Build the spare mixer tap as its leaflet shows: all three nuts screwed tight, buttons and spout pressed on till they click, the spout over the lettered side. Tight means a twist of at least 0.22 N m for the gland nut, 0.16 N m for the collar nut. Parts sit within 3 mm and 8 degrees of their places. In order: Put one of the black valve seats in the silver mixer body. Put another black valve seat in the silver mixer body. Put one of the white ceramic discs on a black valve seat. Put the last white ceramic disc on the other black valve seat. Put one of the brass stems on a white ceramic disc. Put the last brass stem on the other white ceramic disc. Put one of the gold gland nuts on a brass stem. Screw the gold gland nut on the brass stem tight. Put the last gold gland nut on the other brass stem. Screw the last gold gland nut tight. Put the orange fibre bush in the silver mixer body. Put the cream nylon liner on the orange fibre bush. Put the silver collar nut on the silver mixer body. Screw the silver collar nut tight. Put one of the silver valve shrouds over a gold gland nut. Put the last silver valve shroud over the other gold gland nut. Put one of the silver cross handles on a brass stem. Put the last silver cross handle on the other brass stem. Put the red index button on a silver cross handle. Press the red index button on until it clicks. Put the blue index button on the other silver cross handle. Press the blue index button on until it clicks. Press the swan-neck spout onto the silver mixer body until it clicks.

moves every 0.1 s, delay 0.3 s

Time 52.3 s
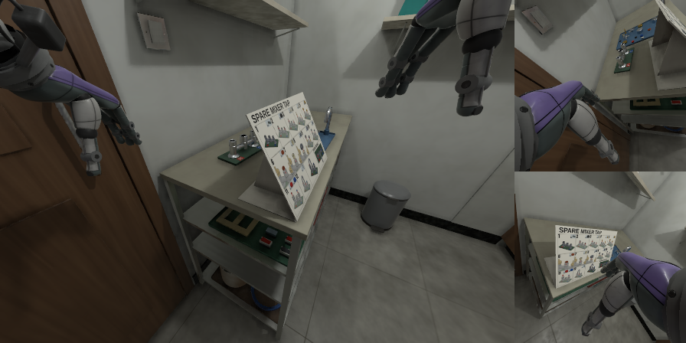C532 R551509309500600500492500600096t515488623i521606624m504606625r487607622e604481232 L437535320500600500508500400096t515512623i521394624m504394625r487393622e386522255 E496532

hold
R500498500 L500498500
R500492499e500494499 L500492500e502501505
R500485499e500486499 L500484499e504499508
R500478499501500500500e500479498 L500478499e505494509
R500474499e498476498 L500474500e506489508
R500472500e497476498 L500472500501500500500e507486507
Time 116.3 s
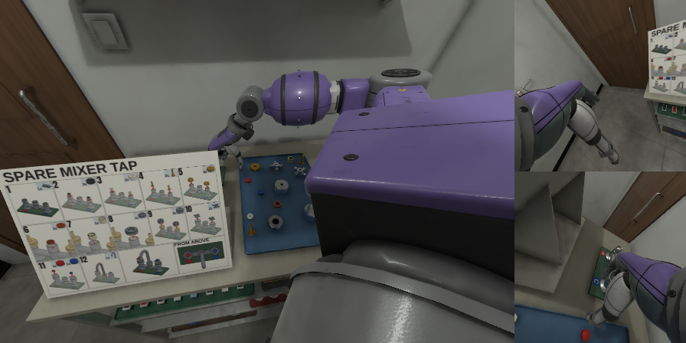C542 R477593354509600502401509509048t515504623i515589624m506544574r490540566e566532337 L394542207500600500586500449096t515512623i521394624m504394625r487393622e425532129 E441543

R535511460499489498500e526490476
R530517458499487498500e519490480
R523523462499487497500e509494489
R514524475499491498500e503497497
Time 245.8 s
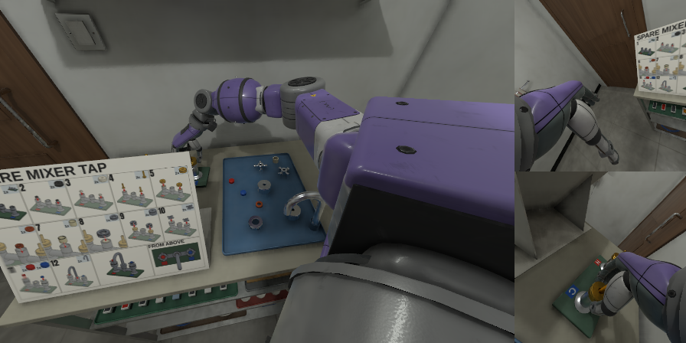C542 R439600371501600500402501481036t515520624i524570625m506570625r490540566e526537346 L394542207500600500586500449096t515512623i521394624m504394625r487393622e425532129 E440543

R500501500500538500500t502519495i499489497m499489496r500500497
R500500500500541500500t502519495i498488497m499488496r500500497
R500500500501542500500r500500497
R500500500501548500500r500500497e476498500
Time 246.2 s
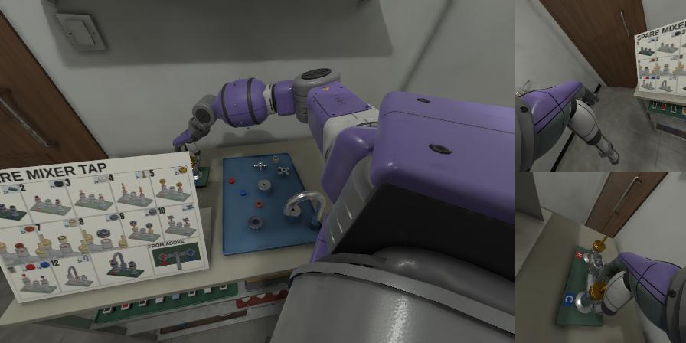C542 R439600371500600500406501533033t515522624i524570625m506571625r490540564e532534346 L394542207500600500586500449096t515512623i521394624m504394625r487393622e425532129 E440543

R500500500500554500500r500501497
R500499500500560500500
R500500500500560500500e447502492
R499500500500560499500r500501498
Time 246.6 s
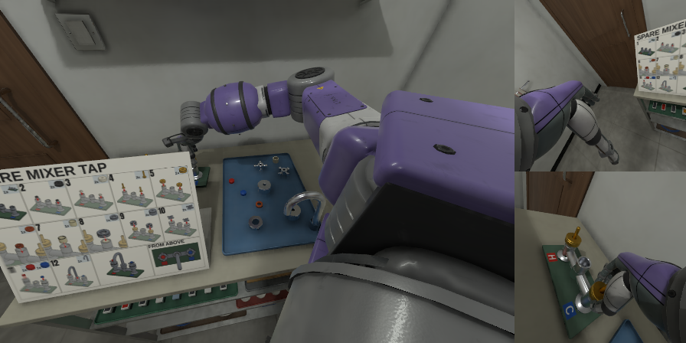C542 R439600371500600500441500581032t515523624i524569625m506570625r490540560e527533346 L394542207500600500586500449096t515512623i521394624m504394625r487393622e425532129 E441543

R499499499500560499500t501517496i499491498m500491497
R499499499500555499500t501508499i500497499m500497499r500500499
R499499498500547499500t501500500i500501500m500501500r500499501e457507480
R500500498500531499500t501499500i500502500m500501500
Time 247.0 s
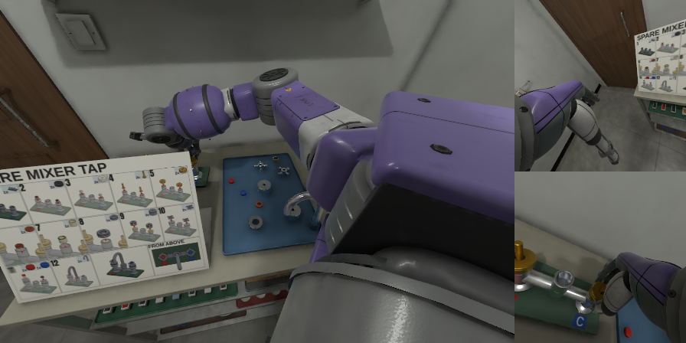C542 R439600372499600500521500598032t515522624i523568625m505569625r490542557e508534343 L394542207500600500586500449096t515512623i521394624m504394625r487393622e425532129 E441543

R500500498500513500500t501499500i500502500m500501500
R500500498t501498500i500502500m500501500r500500501
Rt501496500i500504500m500504500
Ri499506500r500499504
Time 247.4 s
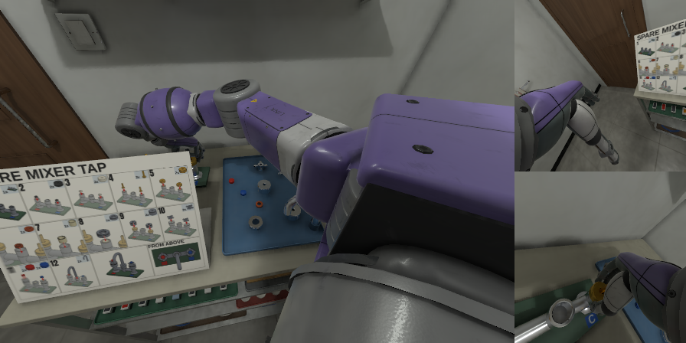C542 R439600372500600501576500565035t514521624i524570625m506572625r490541557e491537336 L394542207500600500586500449096t515512623i521394624m504394625r487393622e425532129 E440543

Rt500498500i500504500r500499506
Rm501501500r500499506
R499500500r500500504
hold
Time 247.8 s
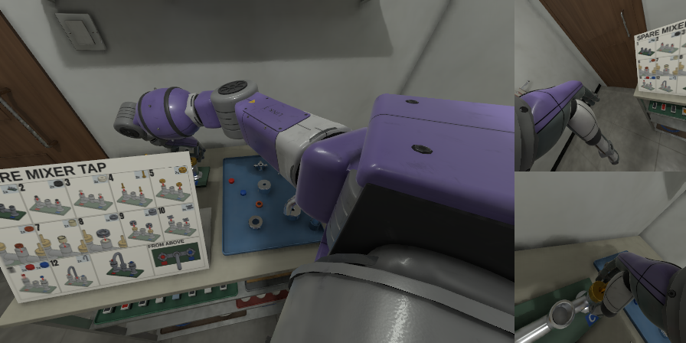C542 R439600371500600500577500563043t515518624i524575625m506576626r490541559e491537336 L394542207500600500586500449096t515512623i521394624m504394625r487393622e425532129 E440543

hold
Rr500500501
hold
hold
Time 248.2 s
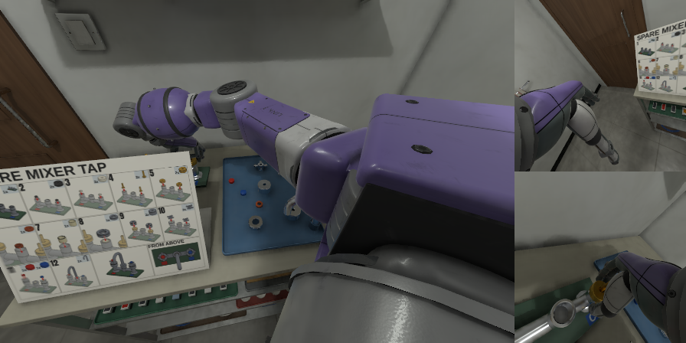C542 R439600371500600500577500563045t515517624i524577625m507577626r490540565e490537336 L394542207500600500586500449096t515512623i521394624m504394625r487393622e425532129 E440543

R500500501500497500500
R500500501500489500500
R500500500500475500500
R501500500500461500500
R501500500500449500500e545489518
R501500500500443500500
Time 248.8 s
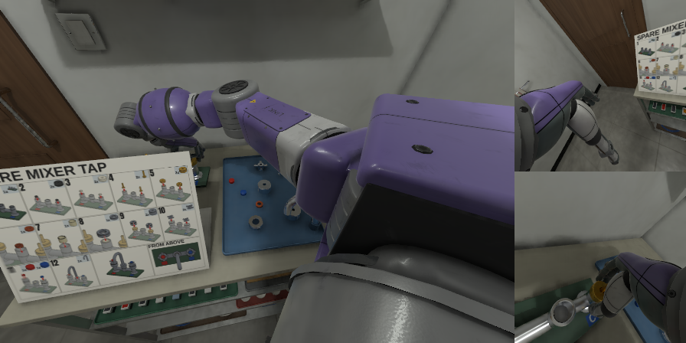C542 R439600371500600500573500568045t515517624i524577625m507577626r490540566e492537337 L394542207500600500586500449096t515512623i521394624m504394625r487393622e425532129 E440543

R501500499499440500500
R501501499499440500500e553496510
R500500500500439500500
R500500500500442500500
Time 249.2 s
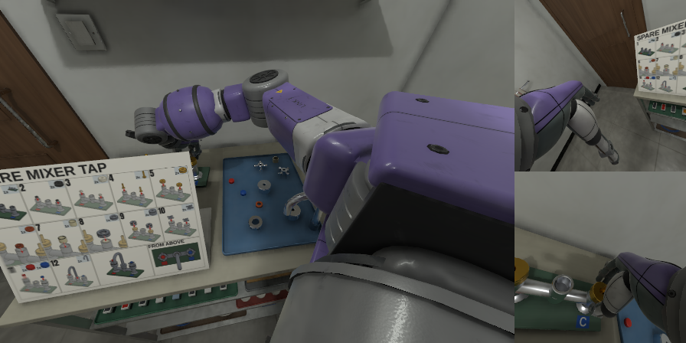C542 R439600371500600501515499599045t515517624i524577625m507577626r490540566e508534344 L394542207500600501586500449096t515512623i521394624m504394625r487393622e425532129 E440543

R500498501499450501500e529496500
R501499501499459501500
R500499502499461501500
R500501502499463501500
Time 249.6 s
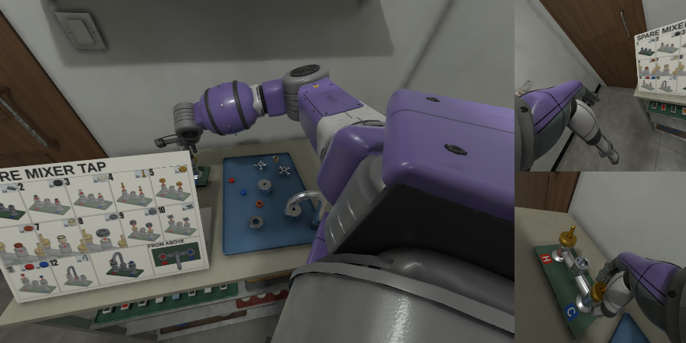C542 R439600371501600501429500571045t515517624i524577625m507577626r490540566e530532346 L394542207500600501586500449096t515512623i521394624m504394625r487393622e425531129 E441543

R499499502499464501500
R499499502500463500500
R499499501500459500500e481521499
R499500501500455500500e471528497
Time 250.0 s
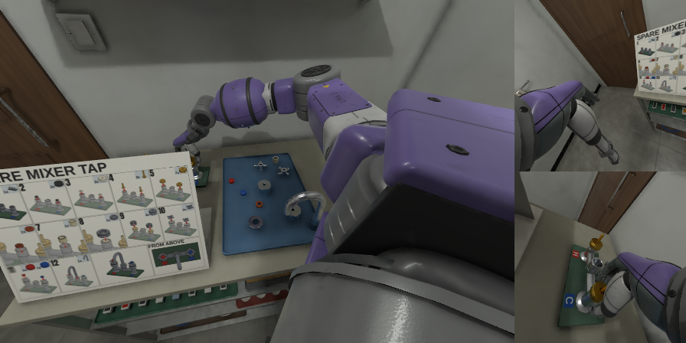C542 R439600371501600500405501530045t515517624i524577625m507577626r490540566e532533346 L394542207500600500586500449096t515512623i521394624m504394625r487393622e425532129 E440543

R500502500499453500500t500505500i500495500m500495500
R500501500500454500500
R500500499500466500500i500495500m500495500
R500499499500485500500t500504500i500495500m500494500
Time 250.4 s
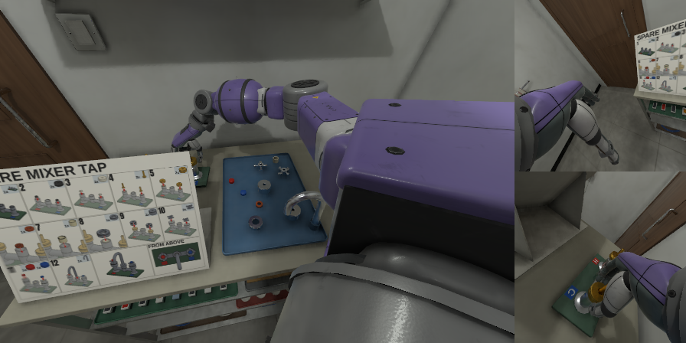C542 R439600372500600500406500465045t515517624i524577626m507576626r490540566e520543345 L394542207500600500586500449096t515512623i521394624m504394625r487393622e425532129 E441543

R500499500501506499500t500499500i500495500m500494500
R500500501501526499500i500494500m500500499
R501500501501538499500t500505499i499498499m500498498
R501500501500544500500t501514497i499495498m500495498r500500498e546490506
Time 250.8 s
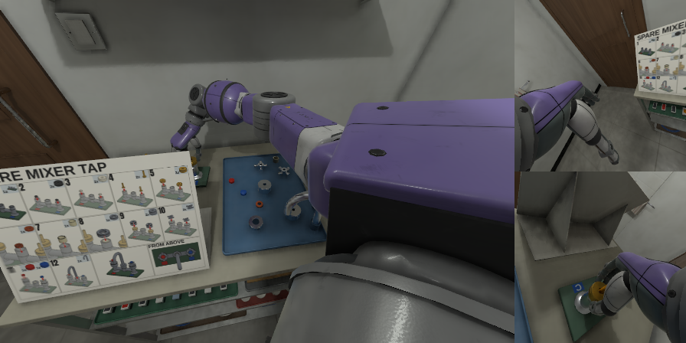C542 R439600371499600499426499433036t515520625i524571626m507570626r490540566e509544343 L394542207500600500586500449096t515512623i521394624m504394625r487393622e425532129 E441543

R501500500500545501500t502521496i498491498m499490498r500500497
R500500500500544501500t502521495i499490498m499489497r500500497
R500500500501540501500r500500497
R500500500501539500500r500500497
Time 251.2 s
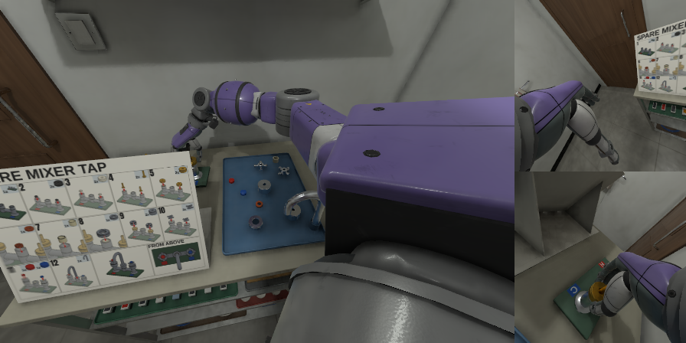C542 R439600371501600500404501472034t515520624i524569625m507570625r490540566e524542345 L394542207500600500586500449096t515512623i521394624m504394625r487393622e425532129 E440543

R500501499500541500500i498490497r500500497
R500500499500544501500t503520495r500500497e497511499
R500500499500547501500
R500500500500553500500r500501497
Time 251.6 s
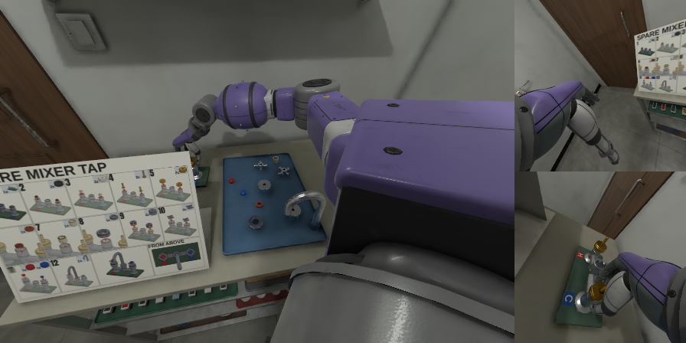C542 R439600371501600501405500530032t515522624i524569626m506569625r490540561e533538346 L394542207500600500586500449096t515512623i521394624m504394625r487393622e425532129 E440543

R499500500500557500500
R499500499500560500500
R499500499500560500500t502515497i499492498m500492497r500501499
R499500499500554499500t501505499i500497499m500497499r500500501e448505489
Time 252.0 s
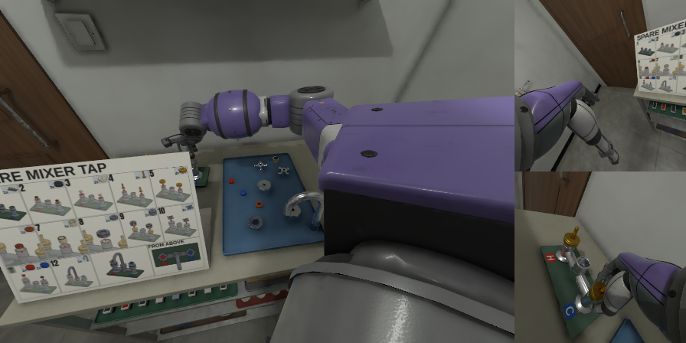C542 R439600371500600500444500583032t515522624i524569625m506569626r490540558e528542345 L394542207500600500586500449096t515512623i521394624m504394625r487393622e425532129 E440543

R499500498500545499500t501500500i500501500m500501500
R499500498500524499500t501499500i500502500m500501500
R500500498500503499500t500498500i500502500m500501500
R501500499499481499500t500497500i500502500m500501500
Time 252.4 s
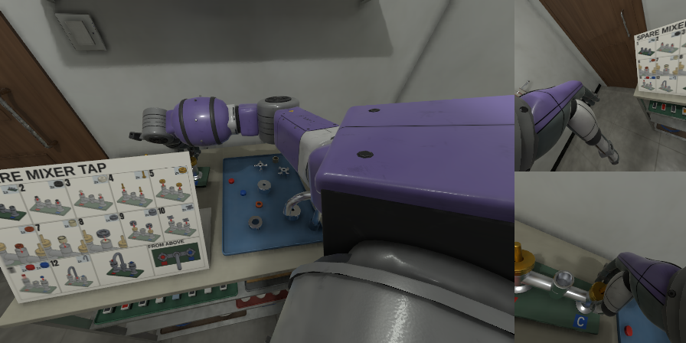C542 R439600372499600500529500596034t514521624i524569625m506570626r490541557e506546341 L394542207500600500586500449096t515512623i521394624m504394625r487393622e425532129 E440543

R501500499499465499500t500495500i500506500m500505500r500499501
R501500500500452499500t500497500m500505499r500499504e543492511
R501501500500445500500m500503499r500499506
R501501500499440500500r500500505
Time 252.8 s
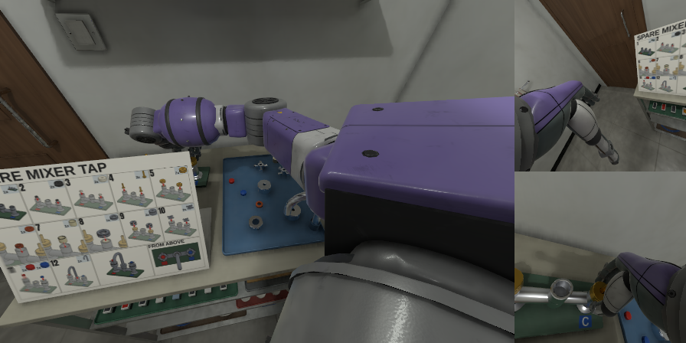C542 R439600371500600500532500595038t515520624i524572625m506573626r490541558e506546342 L394542207500600500586500449096t515512623i521394624m504394625r487393622e425532129 E440543

R501500500499440500500m500499500r500500504
R500499500499446501500e530489502
R500499501500453501500
R500499501500457501500
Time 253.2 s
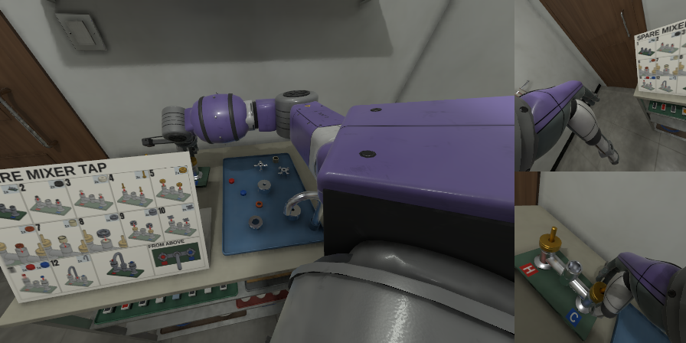C542 R439600371501600500449500586046t515517624i524577625m506578625r490540564e528543346 L394542207500600500586500449096t515512623i521394624m504394625r487393622e425532129 E440543

R500500501499459501500r500500501
R500500502499460500500
R500500501499459500500
R499499501499457500500
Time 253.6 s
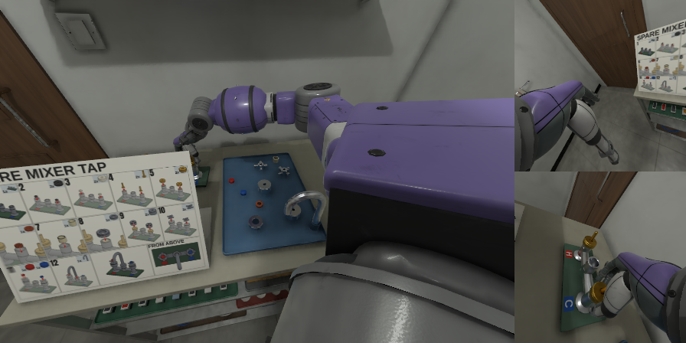C542 R439600371501600501409500542045t515516624i524577625m506577625r490540565e533540346 L394542207500600501586500449096t515512623i521394624m504394625r487393622e425532129 E441543

R499500500500454500500i500499500
R499500500500454501500t500505500i500495500m500495500
R500500500500456500500
R500500500500469500500i500495500m500495500
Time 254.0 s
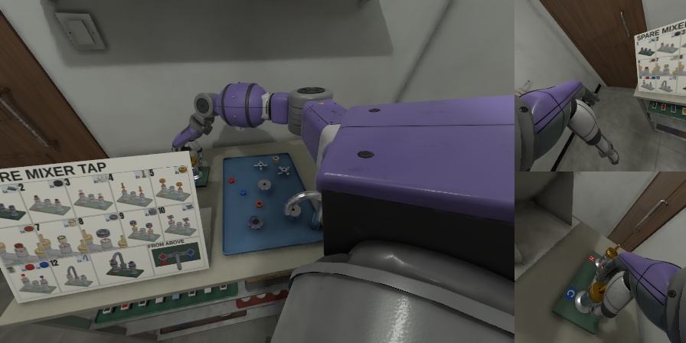C542 R439600372501600500401501485045t515516624i524577625m506577625r490540566e528543345 L394542207500600500586500449096t515512623i521394624m504394625r487393622e425532129 E441543

R500500499500488499500t500504500i500495500m500495500
R500500500500511499500t500499500i500495500m500495500
R501500500501529499500i500495500m500495500
R501500501501540500500t501506499i499498499m500499499r500500499e550494508
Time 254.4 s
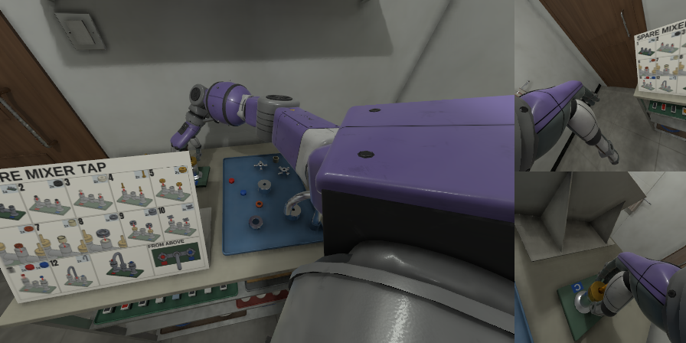C542 R439600371499600500425499434037t515520624i524572625m506572625r490540566e510546343 L394542207500600500586500449096t515512623i521394624m504394625r487393622e425532129 E440543

R501500501500544500500t501515497i499496498m500496498r500500497
R501500501500547501500t501521496i498491498m500492497
R500500500500544501500i498489498m500490497r500500497
R500500499501542501500m500489497r500500497
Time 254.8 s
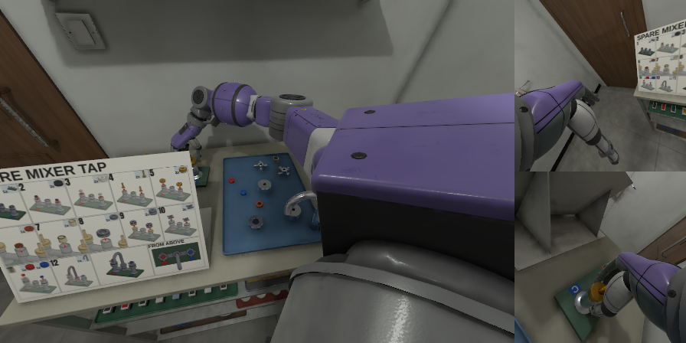C542 R439600371501600500408501460035t515519624i524569626m506569626r490540566e521545345 L394542207500600500586500449096t515512623i521394624m504394625r487393622e425532129 E441543

R500500499500540501500i498488497r500500497
R500500499500543501500t503519496i498489497r500500497e502506499
R500501500500547500500r500501497
R500501499500551500500
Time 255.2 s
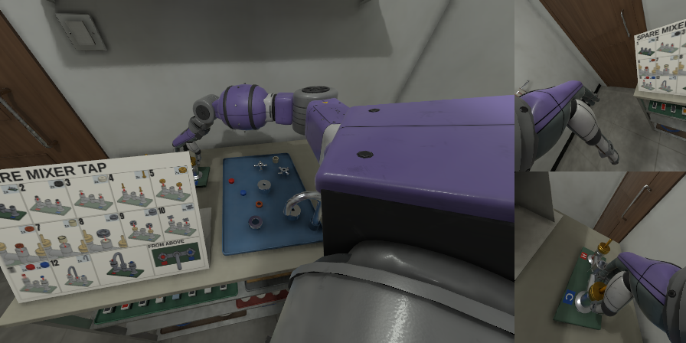C542 R439600371501600501402501522032t514522624i524569626m506569625r490540562e533542346 L394542207500600500586500449096t515512623i521394624m504394625r487393622e425532129 E440543

R499500499500556500500
R499500499500559500500m499489496r500501498e457508497
R499500499500561500500
R499500499500557499500t502510498i499495499m500495498r500500499
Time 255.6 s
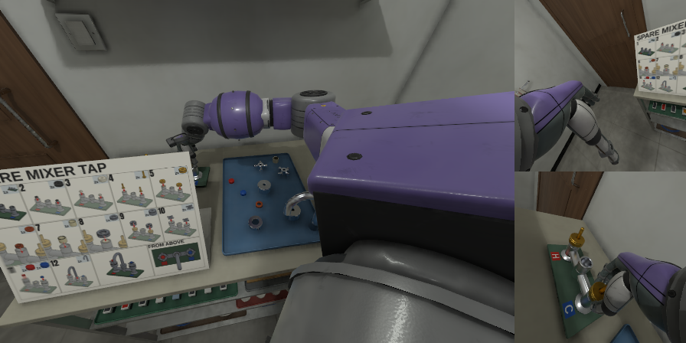C542 R439600371500600500444500583032t514522624i524569626m506569626r490541558e527545345 L394542207500600500586500449096t515512623i521394624m504394625r487393622e425532129 E440543

R499500499500551499500t500501500i501500500m501500500r500499501
R499500498500536499500t500499500i500501500m501501500e464502489
R499500498500518499500t501499500i500502500m500501500
Rt501498500i499502500m500501500
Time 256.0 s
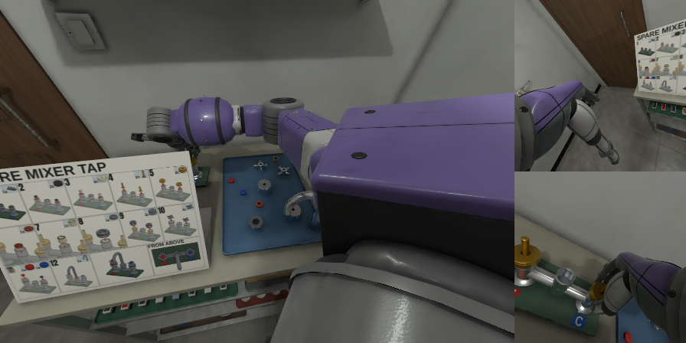C542 R439600372499600500512500599032t513522624i524569625m506569626r490542556e512548343 L394542207500600500586500449096t515512623i521394624m504394625r487393622e425532129 E440543

Rt501497500i500502500m500501500
Rt501496500i500506500m500506499r500500504
Rr500499505
Rt501499500m500503499r500499506
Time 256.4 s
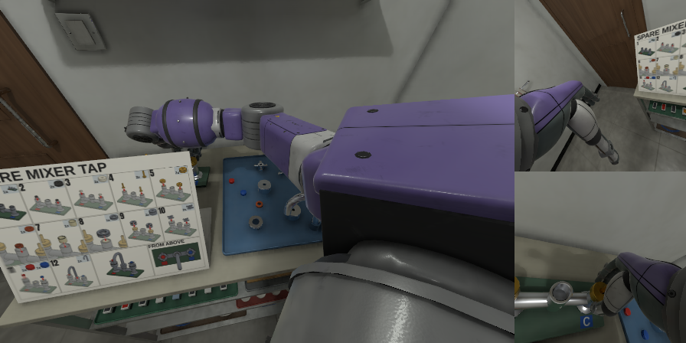C542 R439600371500600500544500590038t513519624i524572626m506573626r490541558e503548340 L394542207500600500586500449096t515512623i521394624m504394625r487393622e425532129 E441543

Ri499500500r500500504
R500500500500498500500m500499500r500500503
R500500500500493500500
R501500500500479500500r500500501
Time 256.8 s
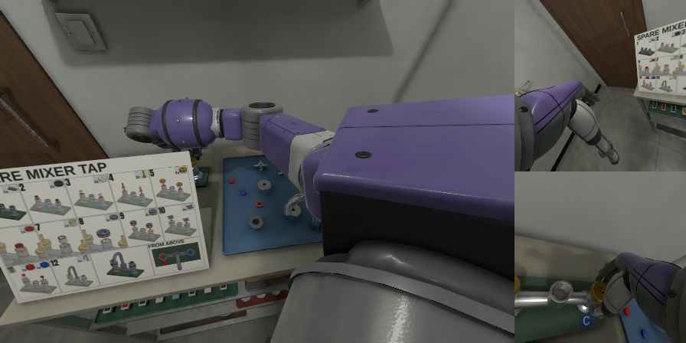C542 R439600371500600500543500590046t514516624i524577626m506578625r490540563e503548340 L394542207500600500586500449096t515512623i521394624m504394625r487393622e425532129 E441543

R501500500500465500500
R501501500500453500500
R501501500499444500500e550491510
R501500500499440500500
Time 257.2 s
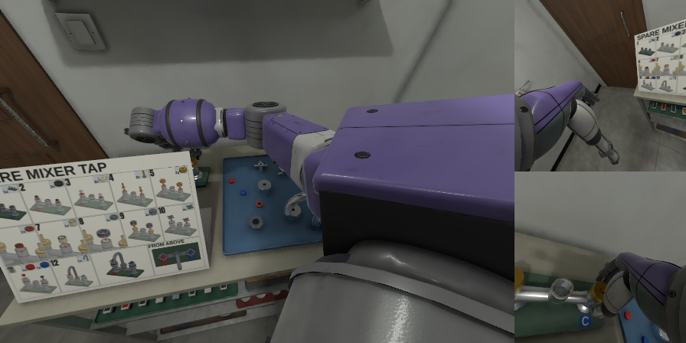C542 R439600371500600500525499597045t515517624i523577626m506577625r490540566e510548342 L394542207500600500586500449096t515512623i521394624m504394625r487393622e425532129 E441543

R501500500499440500500
R500499500500446501500e532490501
R500499501500451501500
R500499501499455501500
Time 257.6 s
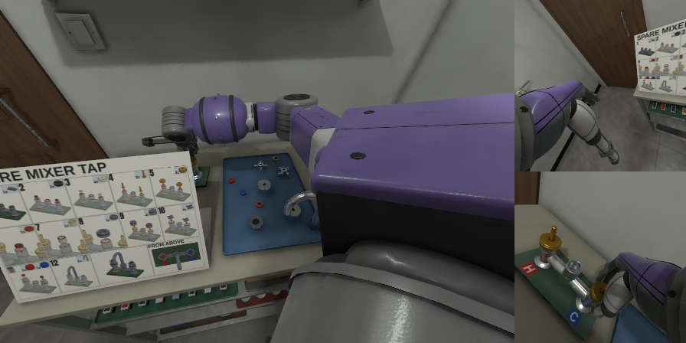C542 R439600371501600500459500591045t515517624i523577626m506577625r490540566e525545345 L394542207500600500586500449096t515512623i521394624m504394625r487393622e425532129 E440543

R500500501499457501500
R500499501499458501500
R500500501499458500500
R500500500500454500500
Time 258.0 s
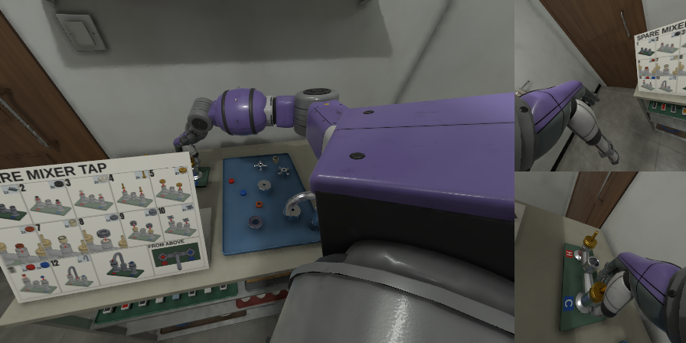C542 R439601371501600501409501541045t515517624i523577626m506577625r490540566e533543345 L394543207500600500586500449096t515512623i521394624m504394625r487393622e425532129 E440543

R499500500500452501500t500502500i501497500m500498500e460506498
R499500500500453500500t500505500i501494500m500495500
R499500501500458500500i500494499
R499500499500474500500t500504500i500493500m500495500
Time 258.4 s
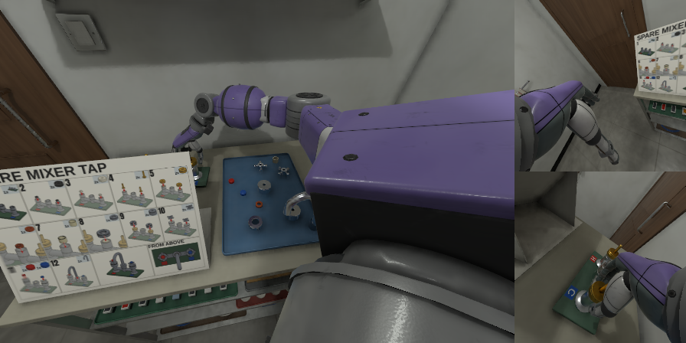C542 R439600372501600500402501482045t515517624i523577626m506577625r490540566e527546345 L394542207500600500586500449096t515512623i521394624m504394625r487393622e425532129 E440543

R500500499500494499500t500504500i500499500m500495500
R501499500501517499500t500500499m500495500
R501500501501533499500m500495500
R501500500500542500500t501508499i499495499m500498499e550494508
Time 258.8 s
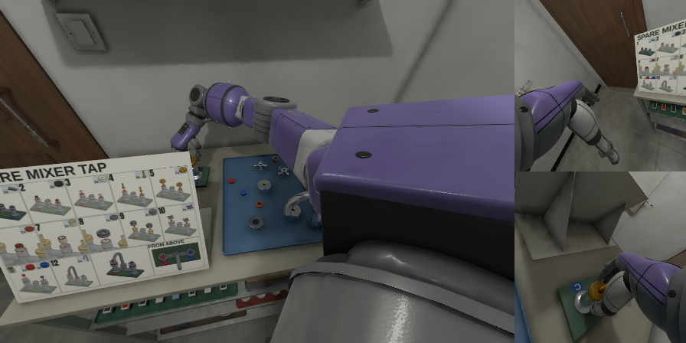C542 R439600371499600500426499433036t515520625i524570626m506571625r490540566e509546342 L394542207500600500586500449096t515512623i521394624m504394625r487393622e425532129 E441543

R501501500500544500500t502516497i499491498m500494497r500500497
R501501499500545501500t503522495i499488497m499491496
R500500499500544501500r500500497
R500500499500542501500r500500497
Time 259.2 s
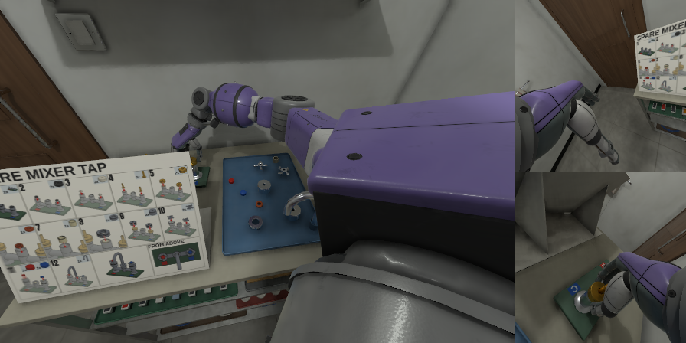C542 R439600372501600501406501465035t514520624i524570626m506569626r490540566e522546345 L394542207500600500586500449096t515512623i521394624m504394625r487393622e425532129 E440543

R500500499500542501500r500500497e509502499
R499500498501545501500t504519496r500500497e500513498
R499500499501547500500
R499500499500553500500t505519496m500490497r500501497
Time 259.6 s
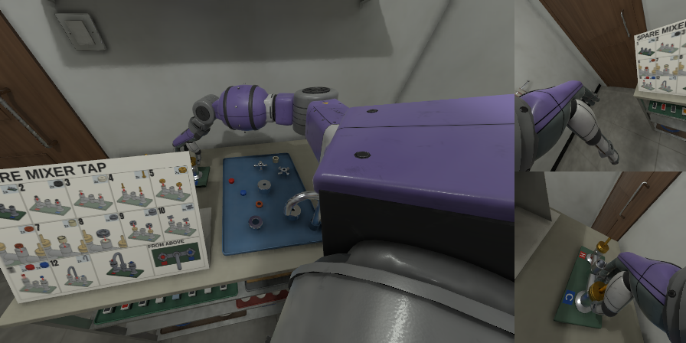C542 R439600371501600500403501525032t513522624i525569625m506569625r490540562e533542345 L394542207500600500586500449096t515512623i521394624m504394625r487393622e425532129 E440543

R499500499501557500500
R498500499501554500500
R498500498501546500500r500501499
R498499498501528500500
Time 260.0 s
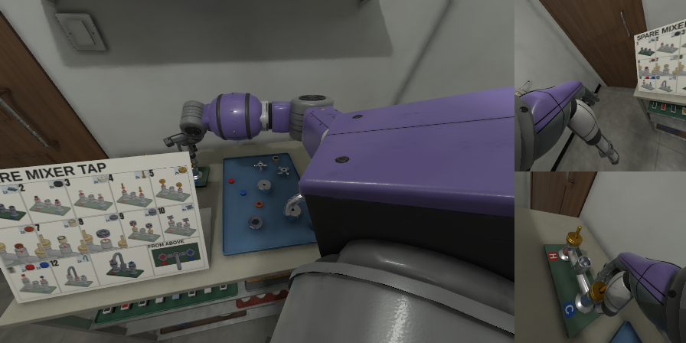C542 R439600371501600499440501580032t513523624i525569625m505569625r490540558e529547345 L394542207500600500586500449096t515512623i521394624m504394625r487393622e425532129 E440543

R498500499501512500500
Ri497488497r500501499
hold
Rt505515497i498490498m500492497
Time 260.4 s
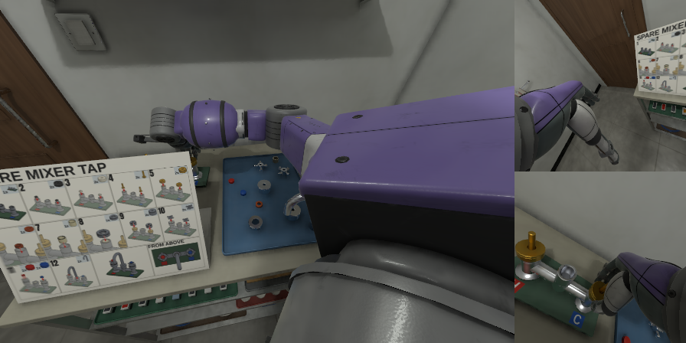C542 R439600371500600499498501600031t513523624i525569625m505569625r490542557e516551343 L394542207500600500586500449096t515512623i521394624m504394625r487393622e425532129 E440543

R498500499501497500500t502506499i500496499m500497499
R498500499501493500500t500499500i501500500m500501500r500499501
R499500499500480500500i501501500m500501500
R499500499500465500500t500498500i500502500m500501500
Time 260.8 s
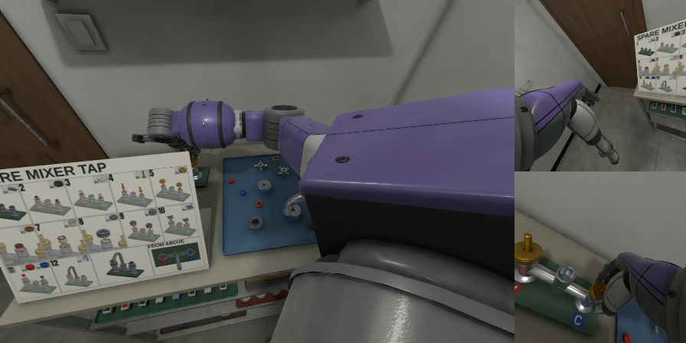C542 R439600371500600500500500600032t513522624i524569625m505569625r490543556e515551343 L394542207500600500586500449096t515512623i521394624m504394625r487393622e425532129 E440543

R500500499500451500500t500498500i500502500m500501500
R501500500499444500500t500495500i500505500m500505500r500500501
R501499501499445501500t501496500i500505500m501505500r500499505e529485503
R500499501500450501500t501498500m501504499r500499505
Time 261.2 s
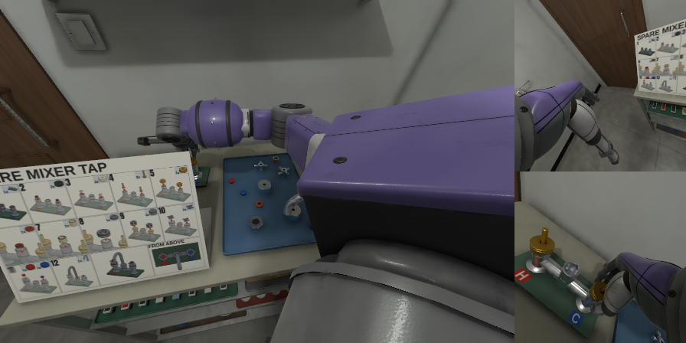C542 R439601371501600500473500596036t514520624i525571626m505572626r490542556e522550344 L394542207500600500586500449096t515512623i521394624m504394625r487393622e425532129 E441543

R500499501500455501500t501505501i499495500m501496500r500499508
R500499501500456501500t501506500
R500499502499460501500t501506500i499494500m500495500
R499499501499478501500t500502500i500494500m500495500
